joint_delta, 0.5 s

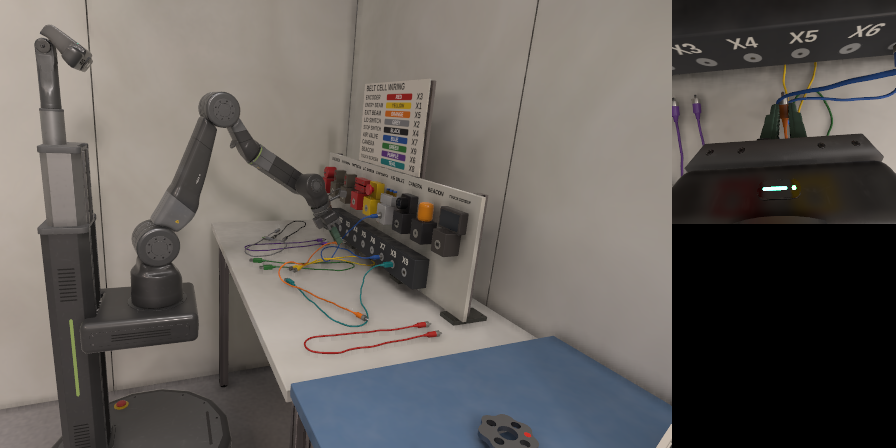R joints -11 32 89 -10 29 17, 649 31 900, 50 1 -87, 3 -100 0, 12. Torso joints 347. Base. Camera 106 -1295 1328, 36 90 -25, 93 -35 7

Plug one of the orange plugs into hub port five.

R510552406524540467488 B500500500
